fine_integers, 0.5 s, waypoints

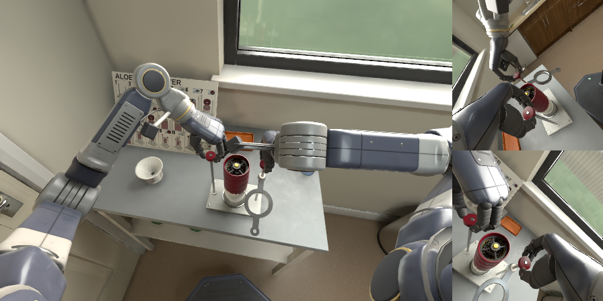R 400 -141 245, 0 0 -100, 99 -17 0, 21, tips 15 29 124, 24 66 125, 6 64 125, -10 43 57, -21 41 52. L 439 8 245, 0 1 -100, 26 97 1, 21, tips 16 -30 124, 23 -64 125, 8 -67 125, -10 -42 57, -22 -41 52. Base. Head -5 52. Camera 108 -7 683, 62 -5 -78, -9 -100 0
40039,-14080,24463,-24003,-20211,17,2099,1514,2906,12388,2396,6616,12530,615,6394,12453,-988,4275,5729,-2129,4079,5226,43894,789,24452,-4129,-31113,-86,2059,1579,-3007,12364,2303,-6443,12487,769,-6688,12482,-988,-4218,5712,-2211,-4103,5185,0,0,0,-890,9004

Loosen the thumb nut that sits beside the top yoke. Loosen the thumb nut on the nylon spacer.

40256,-13899,24463,-21696,-22647,26,599,2085,6664,10616,2128,4588,11810,548,4611,11742,-990,4276,5608,-2140,4195,5108,44077,793,24490,-794,-31362,1,558,2010,-6699,10587,2065,-4595,11783,511,-4674,11580,-988,-4318,5612,-2127,-4153,5132,-8,-8,-10,-887,9005
